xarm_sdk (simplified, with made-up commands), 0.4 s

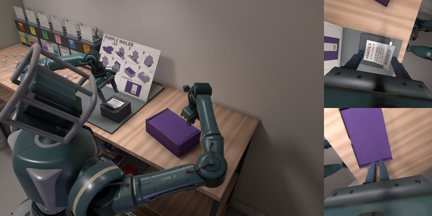R 538 -148 1024, 15 24 -96, 99 -10 13, 11. L 418 269 1010, 17 -23 -96, -97 -21 -13, 80. Base. Camera -134 -613 1726, 57 54 -61, 70 -71 2
right.set_servo_cartesian([538.4, -148.4, 1024.3, 172.2, -14.9, 86.1])
right.set_gripper_position(81)
left.set_servo_cartesian([418.0, 269.2, 1009.7, -172.6, -14.9, -80.0])
left.set_gripper_position(616)
base.move(0.0, 0.0, 0.0)

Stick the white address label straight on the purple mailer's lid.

left.set_servo_cartesian([428.5, 271.7, 998.9, -174.0, -15.0, -79.6])
base.move(0.0, -0.2, 0.0)
